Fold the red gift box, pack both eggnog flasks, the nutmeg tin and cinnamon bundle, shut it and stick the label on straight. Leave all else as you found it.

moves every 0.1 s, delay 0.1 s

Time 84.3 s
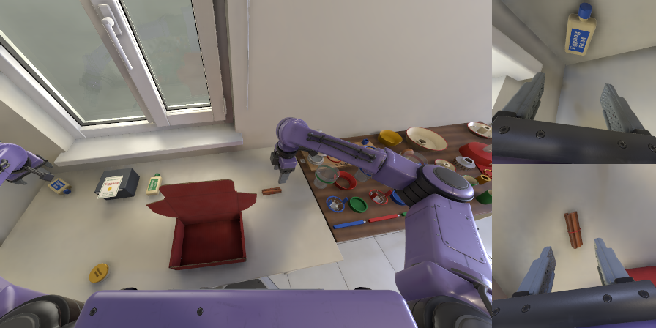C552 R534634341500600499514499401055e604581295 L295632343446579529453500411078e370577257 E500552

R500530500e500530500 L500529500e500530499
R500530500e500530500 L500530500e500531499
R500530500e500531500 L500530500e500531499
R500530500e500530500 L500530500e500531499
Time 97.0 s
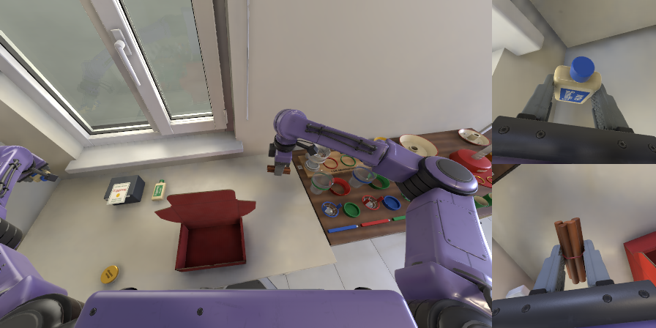C552 R531628343500600500486500401029e602576297 L288637346442576529456500410052e375581268 E500552

hold
R500502502500504500500 L515499495500504500500
R500506504500508500500 L529500491500508499500
R500509506500513500500 L544502486499511499500
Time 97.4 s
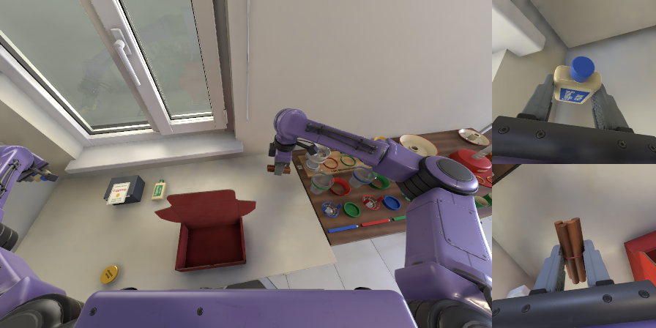C552 R531628343500600500485500401029e602576297 L290637346443576530454500411052e374581267 E500552

R500510506500515500500 L553503482499514498500
R500511508501517500500 L560504481499515499500
R500513509501518500500e495504503 L564504481500516499500
R500514509500519500500e496506502 L565505482500517499500
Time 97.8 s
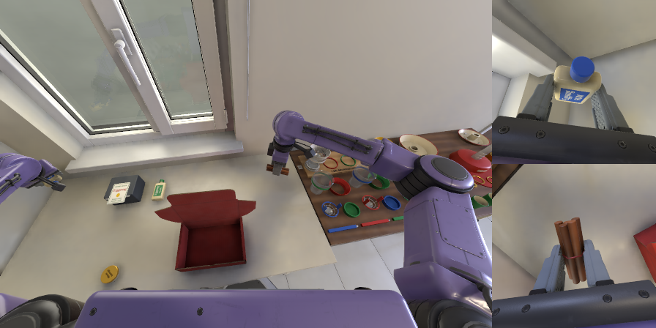C552 R531631345501600500468500405029e601576298 L306638341448577537441500419052e368577248 E500552

R499513509500519501500 L565506482499517498500
R499512509500518501500 L565507483499517498500
R499513509501518500500 L566508484499516499500
R500513509501518500500 L566509484499517499500
